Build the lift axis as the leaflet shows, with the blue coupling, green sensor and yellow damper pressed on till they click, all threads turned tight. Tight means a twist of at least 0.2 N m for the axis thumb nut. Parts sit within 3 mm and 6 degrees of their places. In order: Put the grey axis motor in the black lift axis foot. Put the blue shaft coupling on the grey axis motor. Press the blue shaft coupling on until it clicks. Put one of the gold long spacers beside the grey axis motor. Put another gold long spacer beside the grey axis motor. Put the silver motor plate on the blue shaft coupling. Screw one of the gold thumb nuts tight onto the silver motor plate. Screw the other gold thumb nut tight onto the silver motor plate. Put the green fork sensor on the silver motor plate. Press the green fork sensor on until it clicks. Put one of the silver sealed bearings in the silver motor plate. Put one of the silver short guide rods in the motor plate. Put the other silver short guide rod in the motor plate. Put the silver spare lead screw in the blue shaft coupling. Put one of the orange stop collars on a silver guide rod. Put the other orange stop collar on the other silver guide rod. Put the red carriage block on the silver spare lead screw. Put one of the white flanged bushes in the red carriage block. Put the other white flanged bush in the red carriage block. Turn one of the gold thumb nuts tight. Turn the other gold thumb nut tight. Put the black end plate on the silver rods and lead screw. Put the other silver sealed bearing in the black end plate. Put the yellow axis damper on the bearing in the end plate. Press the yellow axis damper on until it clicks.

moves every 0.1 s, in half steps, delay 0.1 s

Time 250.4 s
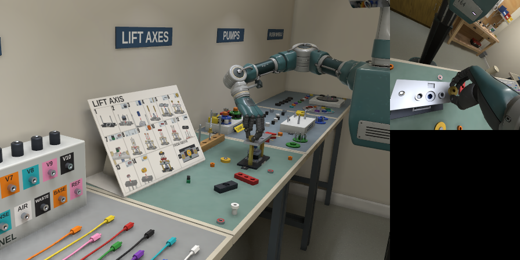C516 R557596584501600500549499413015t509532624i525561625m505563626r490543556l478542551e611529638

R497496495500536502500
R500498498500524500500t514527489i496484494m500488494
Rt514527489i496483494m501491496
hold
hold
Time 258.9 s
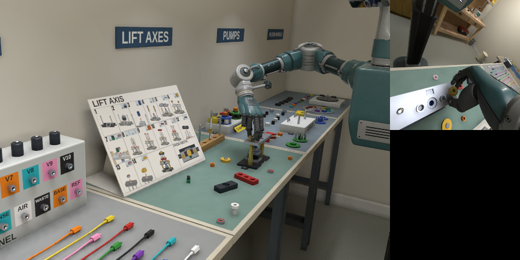C516 R557596584500600499528499404031t514523624i524570625m506570625r490541559l478541552e617528641

Rm500499500r500500502
Rr500500502l501500504
Rr500500502l500500502
Rr500500502
Rt501499500i500501500m500501500r500500502
R499492496
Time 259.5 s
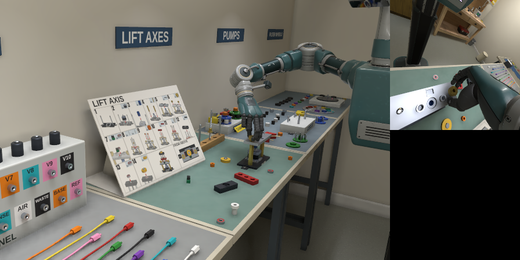C516 R557596584500600499528499404032t514523625i524570625m506570625r490541564l478539559e617528641

R497484495502502500500
R497474495r500499501
R498470498502498500500i500501500m500501500
R490472508500478500500t500498500i500502500m500502500
R475478521500452502500
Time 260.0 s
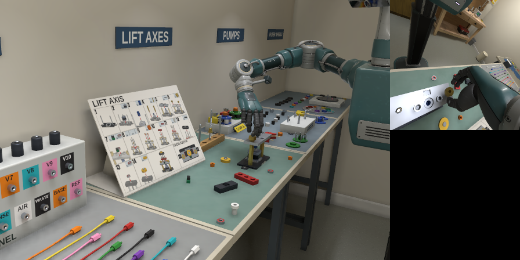C516 R557591584500600500529500404034t515522625i524572625m506572625r490540566l478539559e617526640

R464488527500436500500
R459494528500432500500
R461500529500430500500
R463502531502430500500
R465504531502430500500e440504446
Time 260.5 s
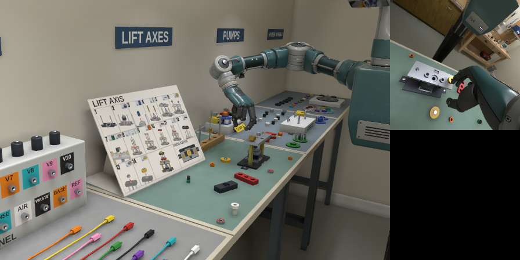C516 R547588592500600499576500435038t515520625i524573625m506573625r490540566l478539559e602528631

R463504531502430500500e444484439
R461504530502430500500e449472434
R461502530502430502500e454478439
R461504530502430502500e462490447
R461504530502430502500
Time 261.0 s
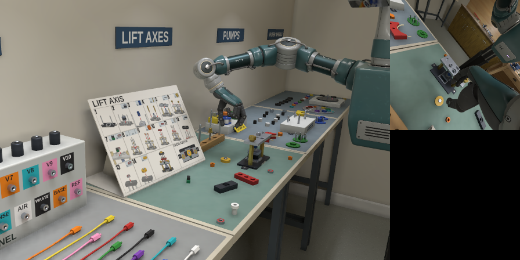C516 R537589600500600499600500492038t515520625i524573625m506573625r490540566l478539559e589525617

R461504530502430500500
R461504529502430500500
R459504528502430500500
R457504528500430502500
R458504526500430502500
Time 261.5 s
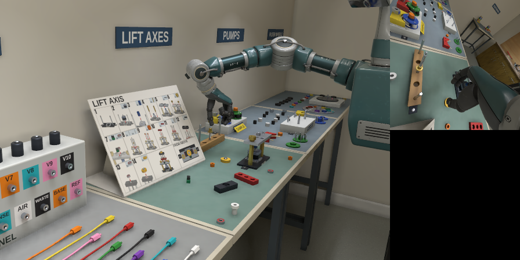C516 R527590608501600499586500551038t515520625i524573625m506573625r490540566l478539559e583524608

R460504526502430502500
R458502526502430502500
R458502526500430502500
R458504524500430502500
R456504523500432502500
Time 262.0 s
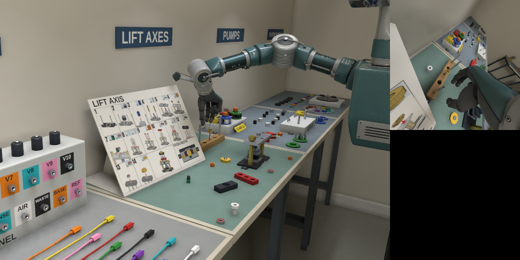C516 R515591615501600499540501592038t515520625i524573625m506573625r490540566l478539559e584522608

R457502521500432502500e511506523
R457502521500430502500e517518534
R457504521500430502500
R456506523500430502500
R457506519499430504500
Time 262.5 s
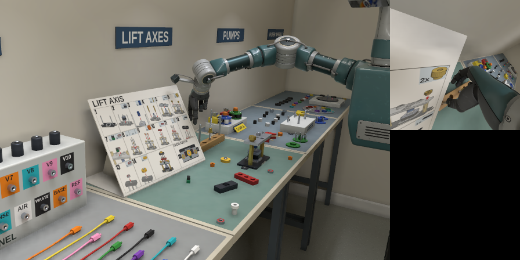C516 R503593623502600499474501596038t515520625i524573625m506573625r490540566l478539559e589524616

R457508519499430504500
R457512519500432502500
R459518522500432502500
R461526518500430502500
R468530516497432503500
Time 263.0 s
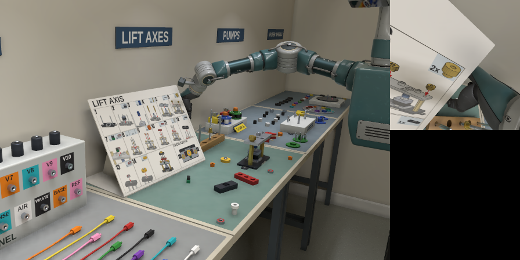C516 R492597628502600500422501563038t515520625i524573625m506573625r490540566l478539559e592531622

R479530510497442503500
R489526504500456502500
R496518499500474502500
hold
hold
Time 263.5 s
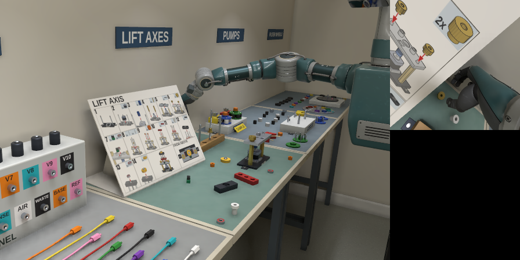C516 R488602630501600500406501534038t515520625i524573625m506573625r490540566l478539559e593538624

hold
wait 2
R505498497
hold
R503498497
hold
